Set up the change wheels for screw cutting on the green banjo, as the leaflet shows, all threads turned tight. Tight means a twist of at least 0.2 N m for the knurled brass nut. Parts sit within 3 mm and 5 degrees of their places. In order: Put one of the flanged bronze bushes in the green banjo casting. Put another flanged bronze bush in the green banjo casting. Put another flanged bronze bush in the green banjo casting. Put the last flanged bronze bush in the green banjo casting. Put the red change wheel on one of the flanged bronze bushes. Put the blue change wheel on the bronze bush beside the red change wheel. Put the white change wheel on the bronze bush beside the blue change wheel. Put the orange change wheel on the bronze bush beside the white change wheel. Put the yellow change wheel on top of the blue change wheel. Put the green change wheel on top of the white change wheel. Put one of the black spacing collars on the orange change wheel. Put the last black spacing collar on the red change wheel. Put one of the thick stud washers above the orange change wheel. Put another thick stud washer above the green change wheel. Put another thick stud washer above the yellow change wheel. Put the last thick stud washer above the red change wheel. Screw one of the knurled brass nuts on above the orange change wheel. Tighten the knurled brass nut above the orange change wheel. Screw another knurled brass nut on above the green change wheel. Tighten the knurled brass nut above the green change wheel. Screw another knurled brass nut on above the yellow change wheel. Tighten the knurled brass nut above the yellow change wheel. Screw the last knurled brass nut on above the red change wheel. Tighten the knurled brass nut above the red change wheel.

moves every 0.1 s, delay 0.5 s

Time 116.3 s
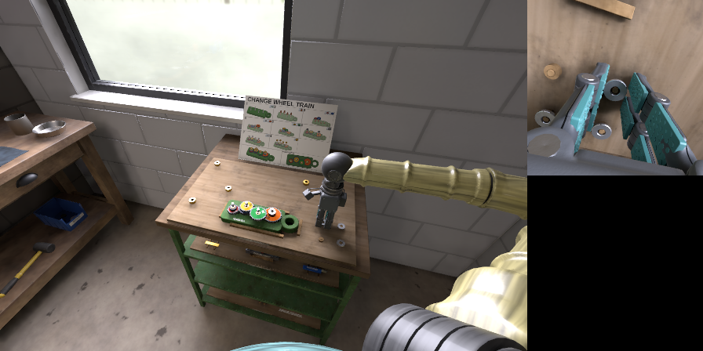C541 R553661379500600500527500596023e658587324 E471540

R498475500
R495465500
R486465500
R475471501
R464481502
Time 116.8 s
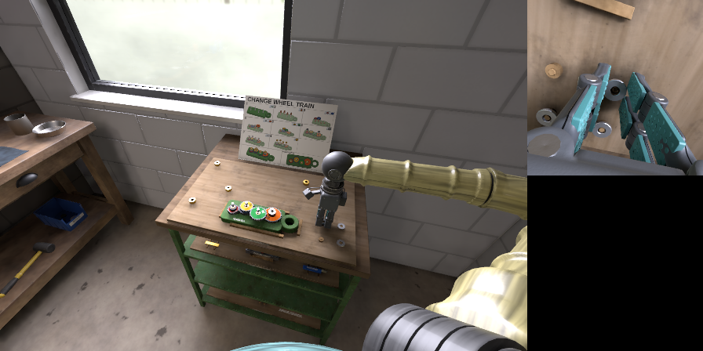C541 R552657379500600500527500596023e659588324 E471540

R454490503
R450496503e460451544
R448499503e455457543
R447500502e453463540
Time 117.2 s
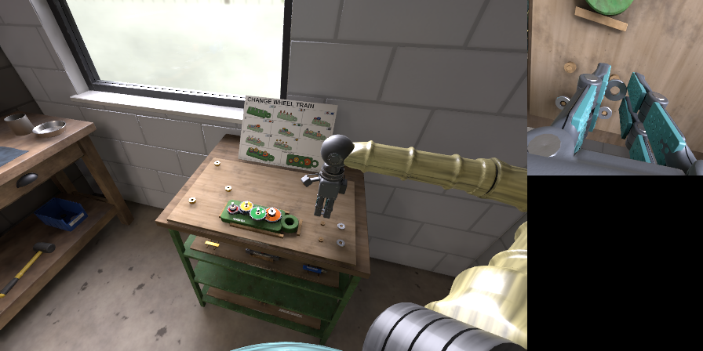C541 R546644379500600501527499596023e655581329 E471540

R448500502
R449500502
R452500502
R461504502
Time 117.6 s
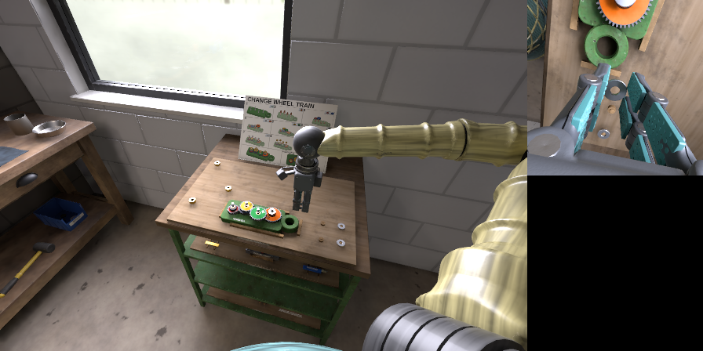C541 R523642381501600500527499596023e638560348 E471540

R472509502
R484509501
R494505500500500501500
hold
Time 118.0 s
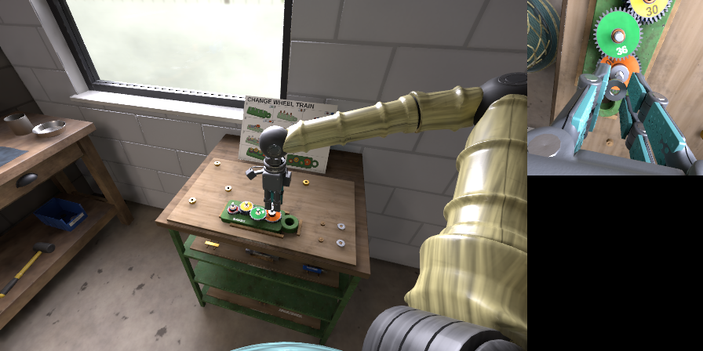C541 R502642382501600500527499596023e616546363 E471540

hold
hold
R500503500
R500507500
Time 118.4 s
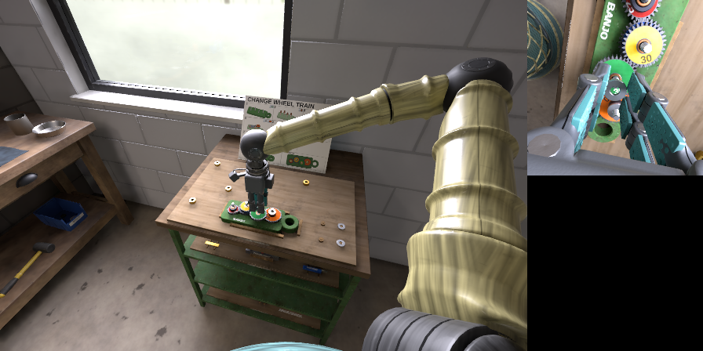C541 R496645382500600500527500596023e607544368 E471540

R500508500
R500508500
R500509500
R500510500
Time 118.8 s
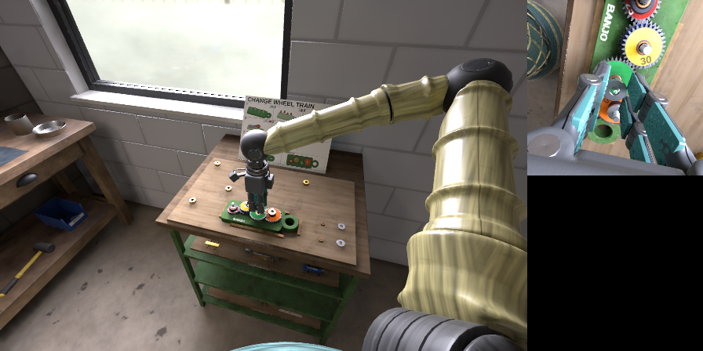C541 R496646382500600500527500596023e607545368 E471540

R499507500
hold
hold
hold
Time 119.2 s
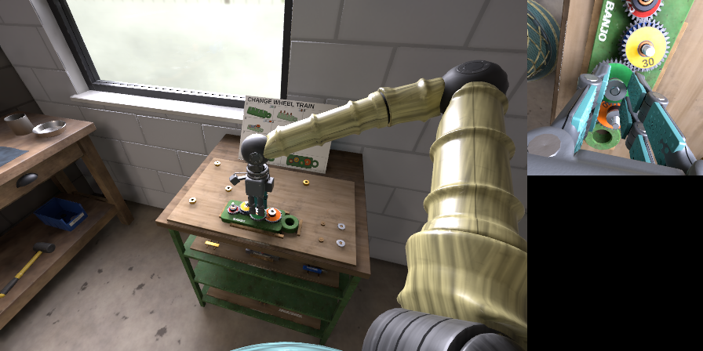C541 R496650382500600500527500596023e606546369 E471540

R500500500500500500515
hold
hold
hold
R500493499
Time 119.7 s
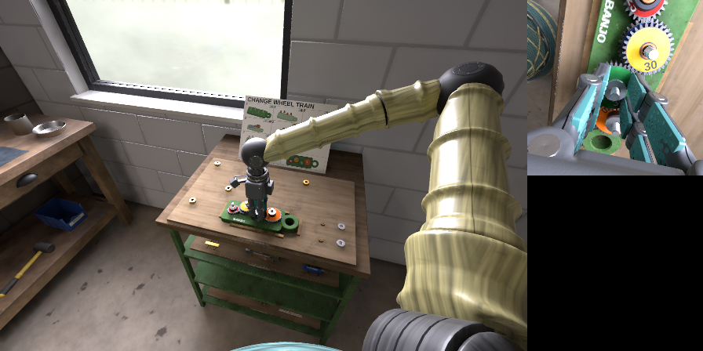C541 R496651382500600500527500596023e605546369 E471540

R500482499
R505476497
R513477494
R524484491e531508483
